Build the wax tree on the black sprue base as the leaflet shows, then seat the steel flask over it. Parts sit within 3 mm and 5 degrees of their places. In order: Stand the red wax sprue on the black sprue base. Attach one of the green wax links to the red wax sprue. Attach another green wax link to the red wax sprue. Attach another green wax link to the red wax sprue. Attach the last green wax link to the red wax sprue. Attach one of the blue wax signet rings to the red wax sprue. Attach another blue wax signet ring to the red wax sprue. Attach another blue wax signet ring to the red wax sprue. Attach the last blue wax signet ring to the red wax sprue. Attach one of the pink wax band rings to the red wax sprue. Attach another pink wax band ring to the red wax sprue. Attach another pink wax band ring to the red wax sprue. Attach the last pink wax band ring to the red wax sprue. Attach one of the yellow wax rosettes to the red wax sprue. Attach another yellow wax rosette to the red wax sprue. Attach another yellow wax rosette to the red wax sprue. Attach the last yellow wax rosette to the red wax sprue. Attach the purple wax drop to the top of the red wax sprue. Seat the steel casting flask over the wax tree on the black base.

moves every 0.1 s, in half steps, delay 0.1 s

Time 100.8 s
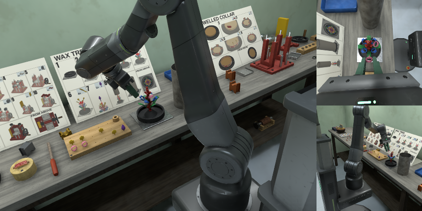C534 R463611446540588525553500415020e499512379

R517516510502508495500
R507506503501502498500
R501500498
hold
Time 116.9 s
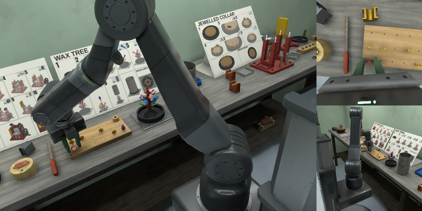C534 R406636404489599513578500563028e478519370

hold
hold
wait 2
R503496499
R503480499
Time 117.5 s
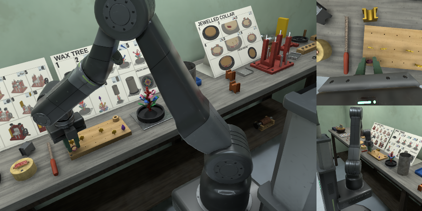C534 R406636404489599513578500563020e478520370

R505464502
R520458518496500498500
R542460539492502494500
R565464560487504490500
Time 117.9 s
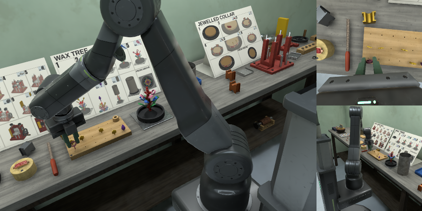C534 R408631405490599512578500563020e482517370

R582466576482506485500
R591468585478508481500
R592468588476508480500
R592470588474508480500
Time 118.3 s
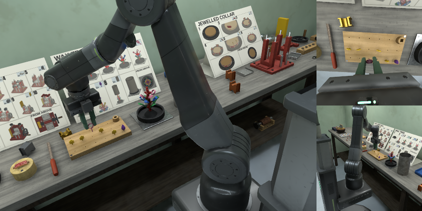C534 R423623420499600500580501560020e489515377

R594470589472508479500
R595472587471508481500
R595472587472508481500
R595472587473508481500
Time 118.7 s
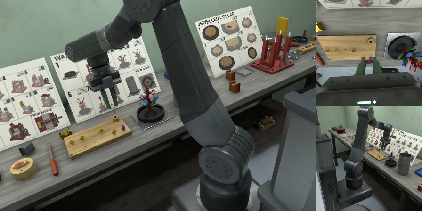C534 R443617439512597480584501555020e491518390

R594476584475508482500
R588480573480506486500
R575486558485504489500
R554502527490502493500
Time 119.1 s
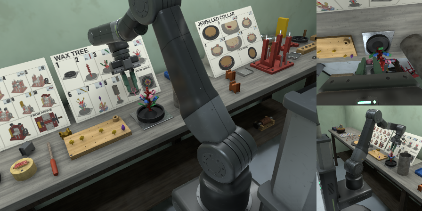C534 R462612457521590461587501550020e492523405

R532518501494502495500
R515514491
hold
R501500498
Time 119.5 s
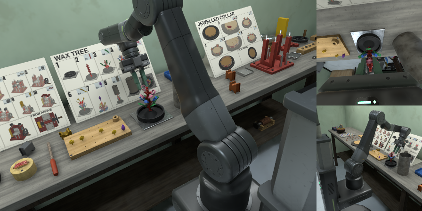C534 R469614460524587456587500548020e493525409

hold
R501500498
R502502496499498497500
R504504495499496497500
R505506494
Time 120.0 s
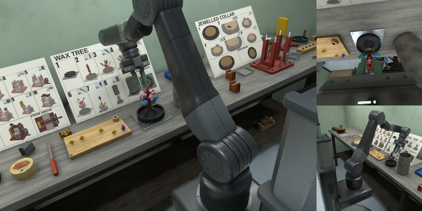C534 R470614459525586456587499549020e493525409

R504506491
R503506493501500498500
R502506495
R502506495500500500500
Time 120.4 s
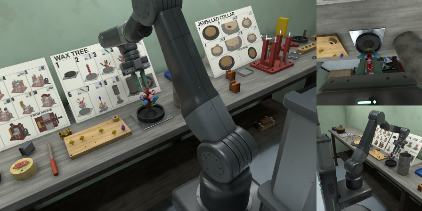C534 R470616458527586457587499550020e492525409

R505506494
hold
hold
hold
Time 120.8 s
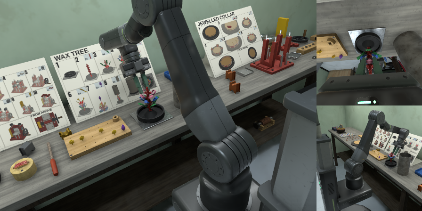C534 R471617457527586457587498550020e492525409

hold
R501500498
R501500498500500500510
R501500498500500500508
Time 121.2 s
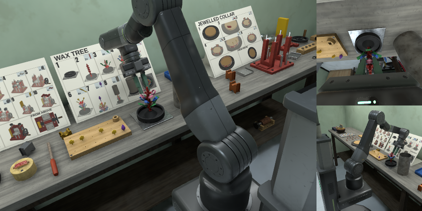C534 R471617457527586456587498550020e492525409

hold
hold
hold
hold
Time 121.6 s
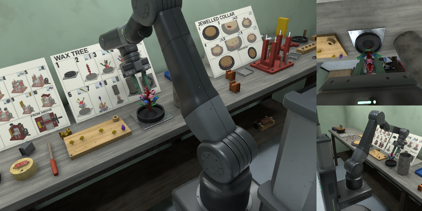C534 R471617457527586456587498550028e492525409

R498488505
R490472517
R483466519502500501500
R474470508504500502500
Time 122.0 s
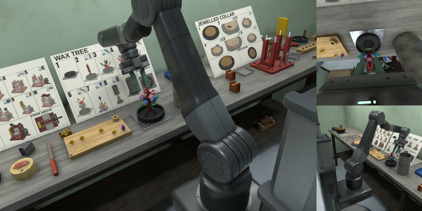C534 R469614460527586457587498550028e492525409

R463484479508500506497
R451506443512500508500
R444524415517502510500
R438534404520502514500
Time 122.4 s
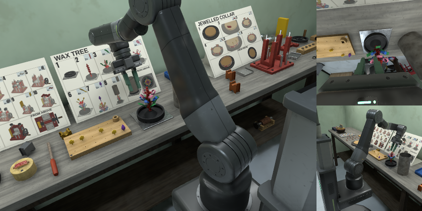C534 R460613453523590463587498550025e491523404

R438538399522500514500
R439542398522500514500
R445542403520502514500
R451538414517502512500
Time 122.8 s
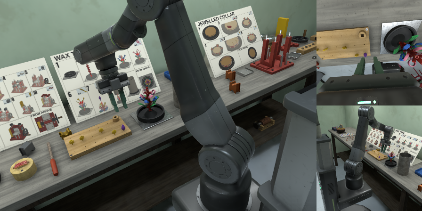C534 R447621431514596478587499549025e493517389

R464538438511500509500
R482540468506500507500
R495532491
R501516498
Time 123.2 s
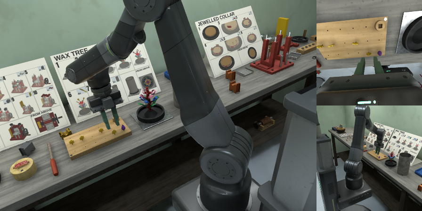C534 R441630420509598485587500549025e492515382

hold
hold
hold
R502512501
R502526501
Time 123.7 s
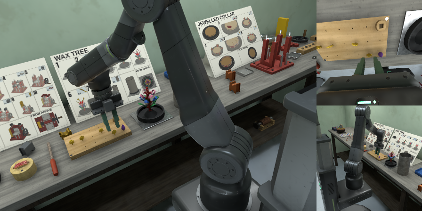C534 R440631420508598484587500549025e491516382

R502530501
R502522501
R503512499
R501502498502500501475
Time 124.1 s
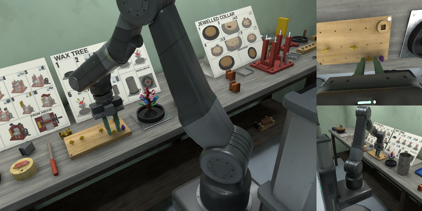C534 R440637421508598484587500549025e488517384

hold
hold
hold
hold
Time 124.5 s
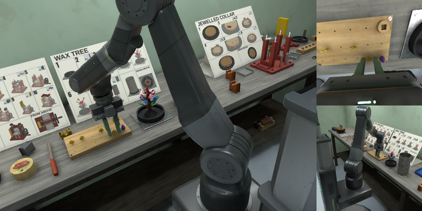C534 R440637420508599485587500549025e487517384

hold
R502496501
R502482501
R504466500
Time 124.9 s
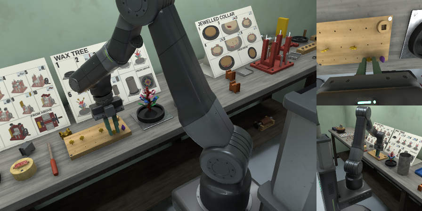C534 R440637420508598485587500549017e488517384

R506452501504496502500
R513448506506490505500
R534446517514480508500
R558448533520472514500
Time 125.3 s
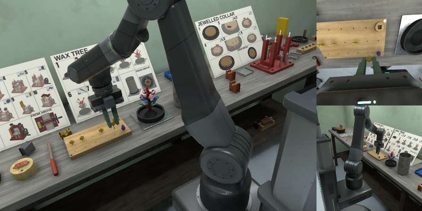C534 R442627422506599489585501553018e494514380

R577450544526464520500
R588452553530456527500
R593456555530452531500
R591458556529454533500
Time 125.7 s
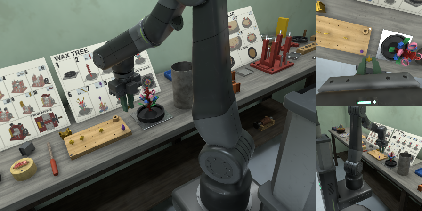C534 R458616432490599507566501575017e514508372

R588462557525456533500
R585464556519460531500
R575468554514466526500
R560476547511472520500
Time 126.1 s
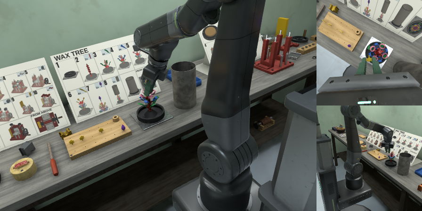C534 R477608443462591515539501592017e529506362

R529496533507482514500
R500516520503490508500
R490516508501494503500
R494508504
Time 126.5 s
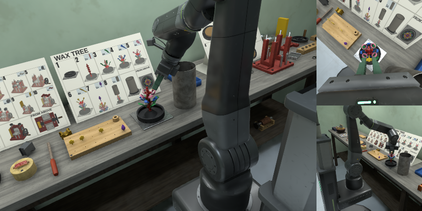C534 R482609450452587514528500596017e528506365

hold
hold
R498502499501500503500
R496504500502500505500
R496506500500500504500
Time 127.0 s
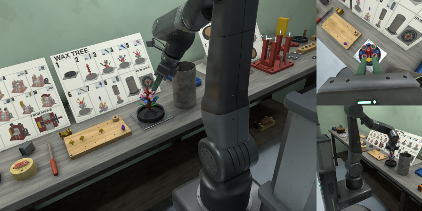C534 R481609450452586514527500596017e527506366

R495508502
R493508501
R493506501
R496506500
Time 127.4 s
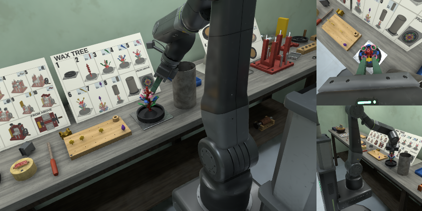C534 R480611450450585514527501596017e527507368

R497506501
R498504499
hold
hold
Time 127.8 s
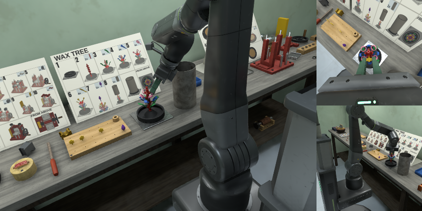C534 R479612451450585514527500596017e526507369

hold
R500500500500500500510
R500500500500500500508
hold
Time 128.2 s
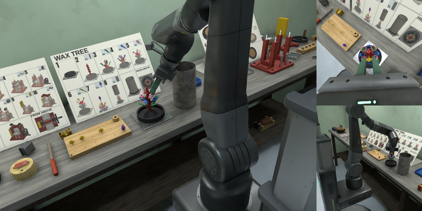C534 R479612451450585514527500596017e526507369

hold
R508490497
R521472492
R516458490499504497500
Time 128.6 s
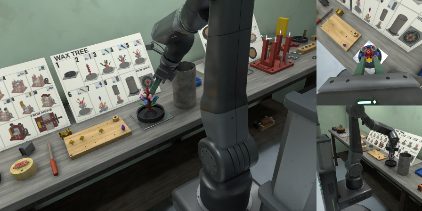C534 R480611450450585514527501596025e526507368

R492452488499510493500
R462464483497516488500
R439486475493524481500
R422512469488532477500
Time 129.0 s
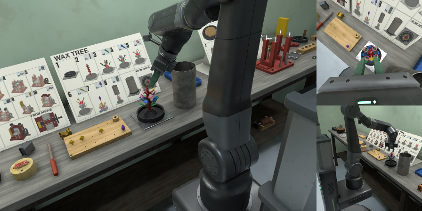C534 R478603448455588516534500594025e530506360

R409530463486542474500
R403542458480548471500
R398550454475554469500
R396556453470558469500
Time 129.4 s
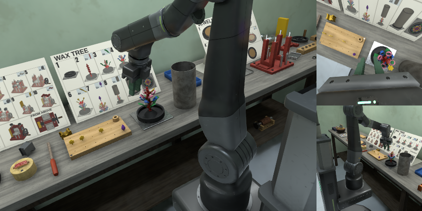C534 R460608440478596516559500581025e523507367

R394558452468558474500
R398558454468554479500
R407556458470546484500
R427552467475536491500
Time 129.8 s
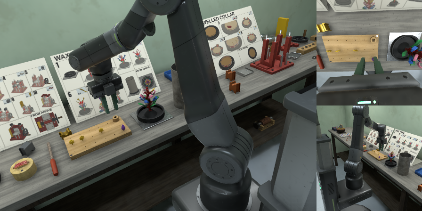C534 R437620430502600498586499550025e496513380

R459548479482524496500
R486538492489512500500
R498520499
R503504499499502502500
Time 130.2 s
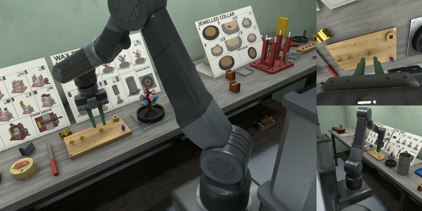C534 R427630425506599484594499534025e482520386

hold
hold
R502498501
hold
R502496501
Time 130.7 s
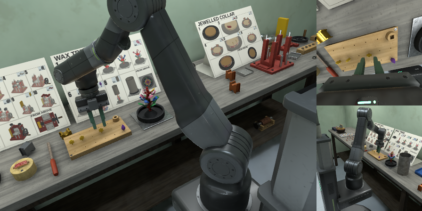C534 R427631425506598484594500533025e482520386

hold
R504498502
hold
hold
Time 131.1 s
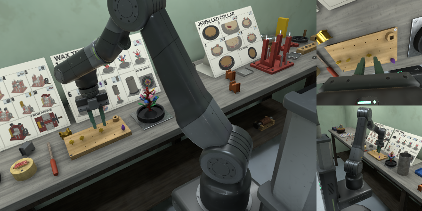C534 R427631425506598484594500533025e482520386

R501512498
R501526498
R501530498
R503524497
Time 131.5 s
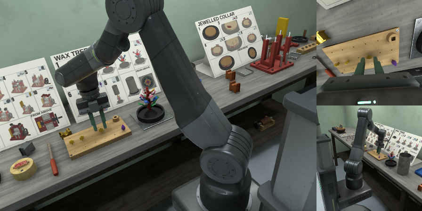C534 R427635425506598484594500533025e481521387

R503512499
R503502499500500500475
hold
hold
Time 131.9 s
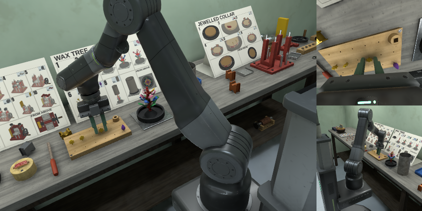C534 R427637425506598484594500533025e479522387

hold
hold
hold
R503496499
R503482499
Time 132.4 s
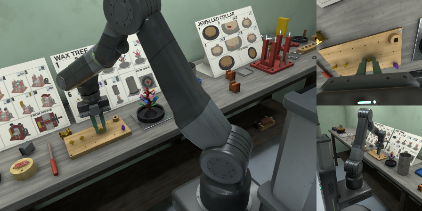C534 R427637425506598484594500533017e479522387

R504466500
R519454506505506502500
R538452513511512505500
R563446520524520506500
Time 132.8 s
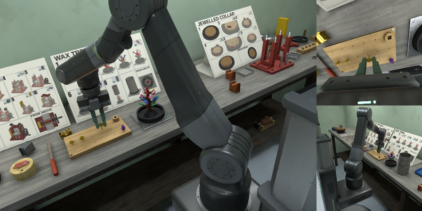C534 R429630426504599486595500530017e483520386

R584442527534528507500
R596442530543536506500
R599442534549542504500
R600442536551544499500
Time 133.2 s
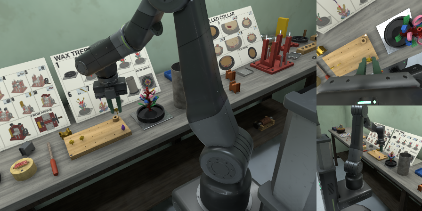C534 R447618432499599511600500508017e503511376

R599444538550542496500
R590454539542536495500
R576464536534528493500
R551490532522520495500
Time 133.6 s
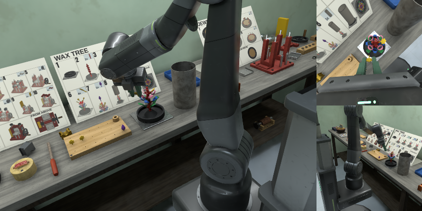C534 R467607440508591542598501480017e521507366

R525514527512512497500
R508516517
hold
hold
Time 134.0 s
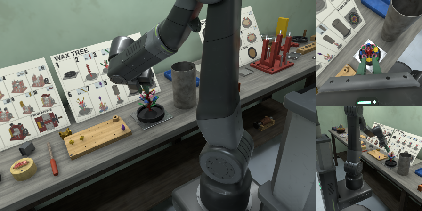C534 R472609445513587548596500472017e521507367

R500500500
hold
hold
R500500500
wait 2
R501504503
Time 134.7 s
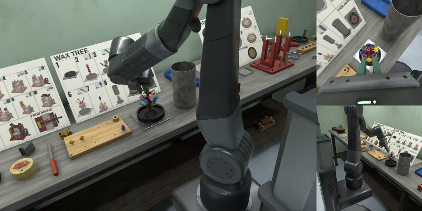C534 R471609445513587548596500472017e520507367

R502506505499500497500
R502508505
R502506505
R503506503
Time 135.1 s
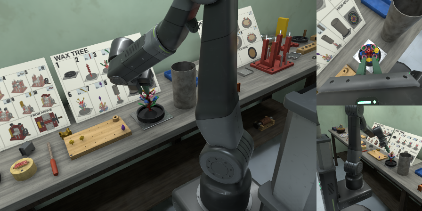C534 R472610446514587548596499472017e519507368

R503508503
R502508505
R502506505
hold
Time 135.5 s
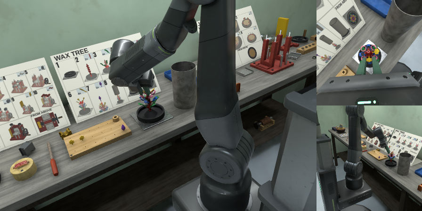C534 R472612447515587547596499472017e518507369

hold
hold
R502500501499500502510
R502500501499500502508
R500500500500500500500
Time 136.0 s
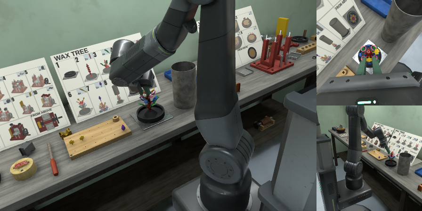C534 R472612447514587548596499473017e518507369

R500500500
R499492493
R496476480
R482474472500496500500
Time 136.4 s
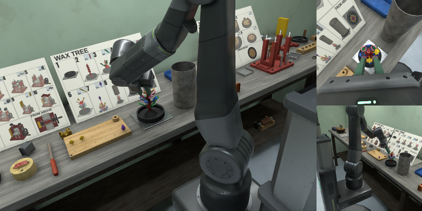C534 R472612446514587547596499472025e518507369

R462488467497490501500
R437506465496480500500
R414520461496468500500
R396528457495458502500
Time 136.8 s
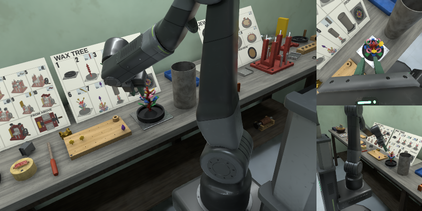C534 R464609440510587547598499480025e519507367

R389532454493450501500
R389534454491444500500
R388536456491442500500
R388536456491442500500
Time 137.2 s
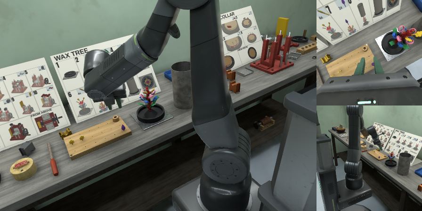C534 R441615430494590544599499515025e508509368

R388536456492444499500
R395534459492452499500
R411532464494462499500
R439534475496474500500
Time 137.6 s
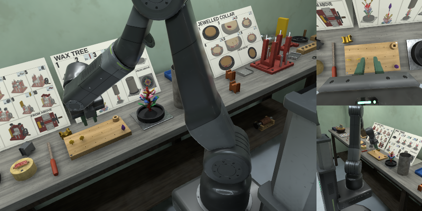C534 R418623421481592534586499552025e494513370

R470536489497484501500
R491528496499492502500
R500514500
hold
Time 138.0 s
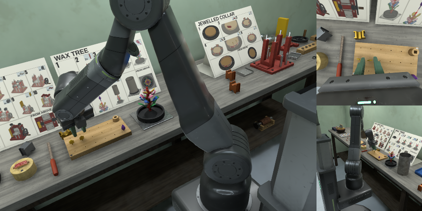C534 R409630417477593529578500563025e486516371

hold
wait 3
R504498500
hold
hold
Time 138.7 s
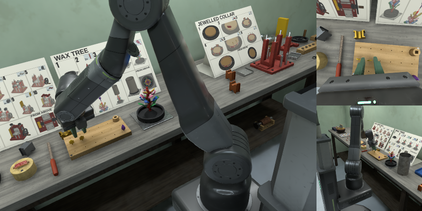C534 R409631417476593529578500563025e486516371

hold
R503512499
R502526501
R502530501
R502522501
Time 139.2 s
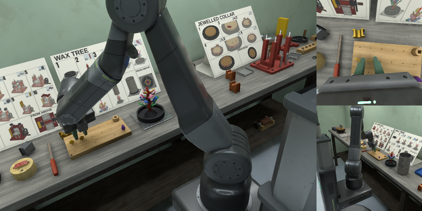C534 R409635417476593529578500563025e484517372

R503510499
R503502499500500500475
hold
hold
